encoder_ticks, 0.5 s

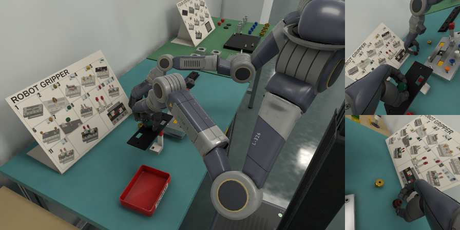R joints -13 44 -4 42 24 -52 -35, 638 11 35, 2 3 -100, 73 68 3, 23, tips 15 28 124, 24 66 126, 6 66 125, -10 40 66, -21 39 60. L joints 68 43 -84 109 41 -71 7, 475 196 151, 0 0 -100, -92 39 0, 17, tips 15 -30 124, 24 -62 125, 5 -62 126, -10 -43 56, -22 -42 51. Torso joints 674. Base. Camera 125 748 701, 35 -71 -62, -90 -44 1
1895,2546,2006,2524,2322,1460,1648,23,15,28,124,24,66,126,6,66,125,-10,40,66,-21,39,60,2826,2541,1097,3284,2517,1241,2129,17,15,-30,124,24,-62,125,5,-62,126,-10,-43,56,-22,-42,51,674,0,0,2048

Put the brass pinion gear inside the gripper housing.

1906,2517,1995,2761,2283,1268,1737,21,15,29,124,24,65,125,6,65,126,-10,41,66,-21,40,59,2826,2542,1097,3286,2517,1240,2130,3,16,-49,118,22,-54,122,5,-51,121,-10,-44,56,-21,-42,51,674,0,0,2048
